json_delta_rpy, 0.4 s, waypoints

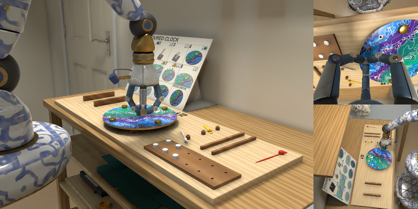R 423 -70 78, -1 0 -100, 60 80 -1, 8, tips 0 -12 132, 11 6 132, -11 6 132. Base. Camera -52 -783 355, 57 78 -28, 81 -59 -1

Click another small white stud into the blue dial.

{"arm": {"position": {"x": -2.9, "y": 143.0, "z": 0.7}, "rotation": {"roll": 0.2, "pitch": 0.2, "yaw": -5.7}, "grip": 0.00, "thumb": {"thumb_x": 0.0, "thumb_y": 14.0, "thumb_z": -11.0}, "index": {"index_x": -19.6, "index_y": -11.5, "index_z": -18.5}, "middle": {"middle_x": 19.4, "middle_y": -11.1, "middle_z": -17.5}}, "base": {"forward": 0.0, "left": 0.1, "turn_left": 0.0}}
